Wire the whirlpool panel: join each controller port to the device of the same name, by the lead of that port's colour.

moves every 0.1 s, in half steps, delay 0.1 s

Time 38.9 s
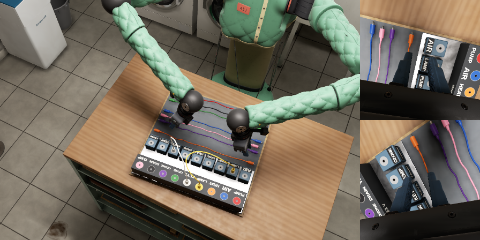C560 R487857452464593508558516580027e436759543 L564849415530595488463500407027e670769450

R451524523528480517500e517514472 L512552519490500472500
R454530523526480519500 L511556518489500474500
R461540519523482516500 L509560514489500476500
R469550515519486512500 L508568512492500479500e440532488
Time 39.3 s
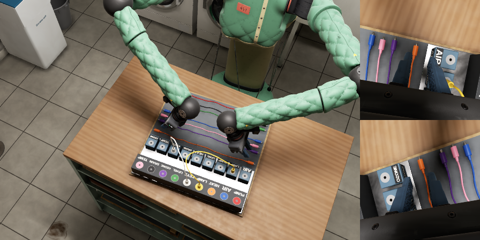C560 R476864457449584520542504591027e438760539 L567862419550584480463500407027e658771448

R481550509512490508500 L506562508495500487500e451532491
R490544507506494505500 L502552504497500494500
R499532504 L503536503499500499500
R501522501 L502524504
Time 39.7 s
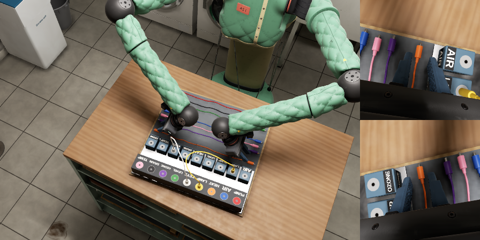C560 R473873458445580522538500593027e439764536 L567873419555581478463500407027e652774447

L502512504
R500500503
hold
hold
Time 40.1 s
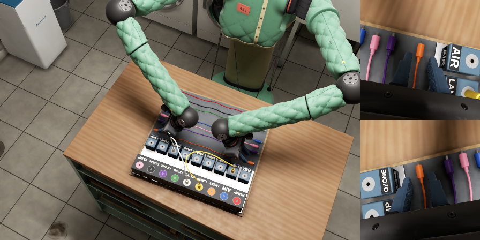C560 R473876458445580522538500593027e439766535 L568876419555581478463500407027e652777446

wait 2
R503498500 L503498500
hold
R503498500
hold
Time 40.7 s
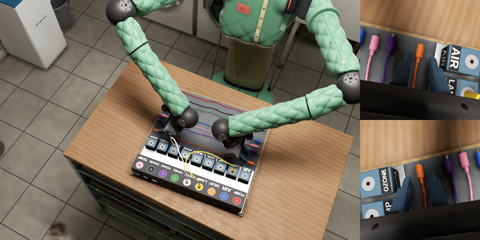C560 R473876458445580522538500593027e439766535 L568876419555581478463500407027e652777446

hold
hold
R490512507503500508494e519512477 L511510497497504492494
R479526511508502515500 L522524493494506483500
R479530511508502518500 L524532492492504482500
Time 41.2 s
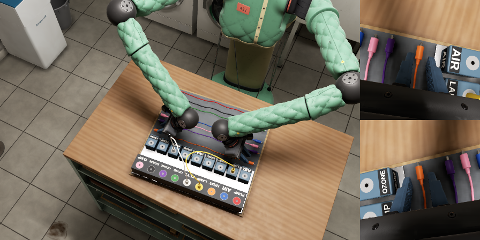C560 R471879459441577524538500592021e442767532 L570878418559577475461500408021e650777446

R481526509505500515500 L520528494492502485500
R488520508503500511500 L514520497495500490500
R493514507 L508512500497500494500
R499504504 L504504501
